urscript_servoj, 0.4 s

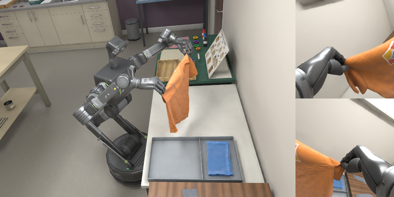R joints 127 59 -82 98 89 -50 38, 554 -201 494, 46 44 -77, 80 17 57, 0, tips 14 42 124, 22 51 126, 2 48 126, -13 47 122, -28 49 109. L joints 123 52 -70 108 66 -72 56, 530 180 494, 55 -21 -81, -82 6 -58, 0, tips 15 -38 125, 22 -51 126, 5 -48 126, -13 -47 121, -27 -49 110. Torso joints 226. Base. Camera 1164 -1134 1305, -49 62 -61, 84 53 -13
servoj([2.2158, 1.0259, -1.4288, 1.7174, 1.5573, -0.8739, 0.6685]) # right
rq_move(255) # right
set_thumb([0.014, 0.042, 0.124]) # right
set_index([0.022, 0.051, 0.126]) # right
set_middle([0.002, 0.048, 0.126]) # right
set_ring([-0.013, 0.047, 0.122]) # right
set_little([-0.028, 0.049, 0.109]) # right
servoj([2.1380, 0.9154, -1.2229, 1.8920, 1.1601, -1.2612, 0.9795]) # left
rq_move(255) # left
set_thumb([0.015, -0.038, 0.125]) # left
set_index([0.022, -0.051, 0.126]) # left
set_middle([0.005, -0.048, 0.126]) # left
set_ring([-0.013, -0.047, 0.121]) # left
set_little([-0.027, -0.049, 0.110]) # left
set_torso([0.226])
set_base([0.000, 0.000, 0.0000])

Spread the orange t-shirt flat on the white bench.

servoj([2.2152, 1.0251, -1.4288, 1.7147, 1.5579, -0.8740, 0.6667]) # right
set_thumb([0.020, 0.076, 0.106]) # right
set_index([0.019, 0.030, 0.116]) # right
set_middle([0.005, 0.037, 0.120]) # right
set_ring([-0.012, 0.048, 0.122]) # right
set_thumb([0.019, -0.074, 0.105]) # left
set_index([0.019, -0.030, 0.116]) # left
set_middle([0.005, -0.036, 0.120]) # left
set_ring([-0.013, -0.046, 0.121]) # left
set_base([0.000, 0.000, 0.0001])
